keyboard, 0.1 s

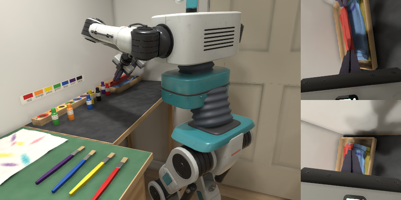R -168 324 1474, -48 73 49, 70 65 -30, 2. L -238 325 1310, -47 72 50, 69 66 -30, 3. Base. Camera 397, -2 34 94, 100 5 0

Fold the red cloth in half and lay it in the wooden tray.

R> d4 f6 s2 l1 x2 L> d5 f6 s2 l1 z2
